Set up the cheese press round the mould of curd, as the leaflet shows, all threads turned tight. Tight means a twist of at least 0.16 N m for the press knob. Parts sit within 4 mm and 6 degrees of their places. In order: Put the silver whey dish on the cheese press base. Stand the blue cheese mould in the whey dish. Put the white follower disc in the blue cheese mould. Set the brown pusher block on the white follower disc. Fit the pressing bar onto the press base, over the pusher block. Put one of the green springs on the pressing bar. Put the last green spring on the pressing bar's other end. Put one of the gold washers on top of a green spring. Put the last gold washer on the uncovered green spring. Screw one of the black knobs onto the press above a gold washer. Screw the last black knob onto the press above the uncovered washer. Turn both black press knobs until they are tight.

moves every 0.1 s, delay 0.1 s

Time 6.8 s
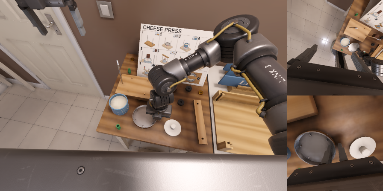C559 R517657311501600499598499480020e565557332 L438559343500600500600500498110e395485297

hold
hold
R500500499500500500480
hold
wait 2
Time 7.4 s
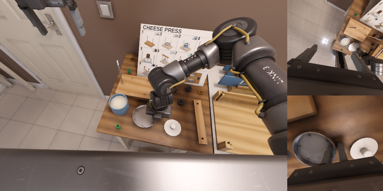C559 R517658311501600499598499480019e565558332 L438559343500600500600500498110e395485297

hold
hold
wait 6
R500492500
R500482501500501500500
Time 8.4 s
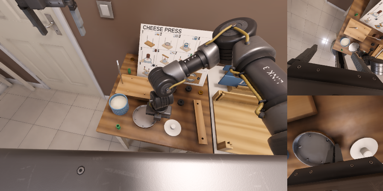C559 R517658311500600499598499480003e565558332 L438559343500600500600500498110e395485297

R499469502500505500500
R497460504501511501500
R492452511500519500500
R486449520500527500500e497456498
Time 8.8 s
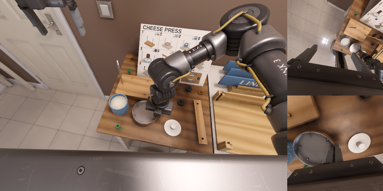C559 R517646312500600500596500471003e566550332 L438559343500600500600500498110e395485297

R477458534500537500500
R470475543500542500500
R465495549500545500500
R466509550500545500500
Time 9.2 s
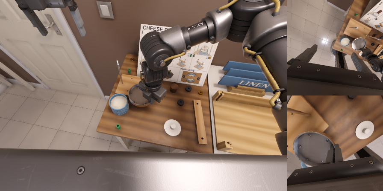C559 R508633325501600499571498429003e563538332 L438559343500600500600500498110e395485298

R470519544501540501500
R476522535501532501500
R483520525502524501500
R488516518502517500500
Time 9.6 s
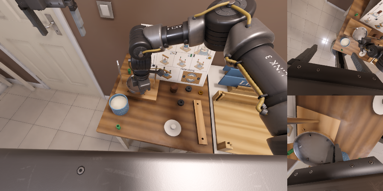C559 R497640340500600498528498404003e552545331 L438559343500600500600500498110e395485297

R494510510502509500500
hold
hold
hold
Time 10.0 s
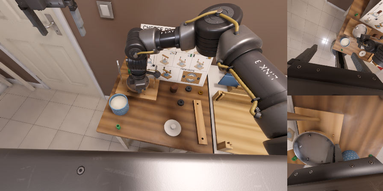C559 R494643344500600499516499401003e548550330 L438559343500600500600500498110e395485297

hold
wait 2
R500503499
R499506499
R499510499
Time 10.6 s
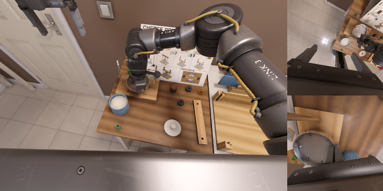C559 R495643344500600499517499401003e548550330 L438559343500600500600500498110e395485297

R499512500501500501500
R500514500
R500513500
R500509500
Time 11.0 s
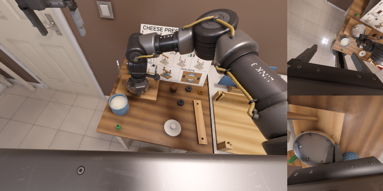C559 R494648344500600499517500401003e548553330 L438559343500600500600500498110e395485298

R500506500
hold
hold
hold
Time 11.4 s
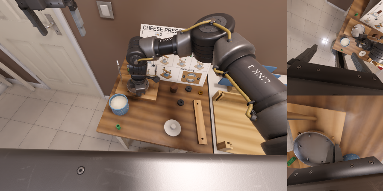C559 R494651344499600500517500401003e547555330 L438559343500600500600500498110e395485298

hold
R500501500499500500540 L503508498500502500500e501500500
R500501500499500500540 L507517496500505500500e500503503
R500501500500500500540 L512529494500508500500e499509509
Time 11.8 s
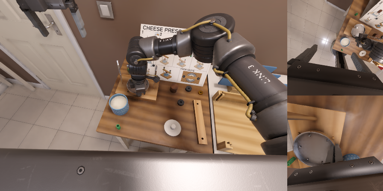C559 R494651344499600499517500401003e547555330 L439561343500600500600500496110e395485298

R500500500500500500537 L516538493500510500500
R500495500 L520550491500513500500
R501488499 L523558489500515500500
R505480495 L526563487500516499500e512529530
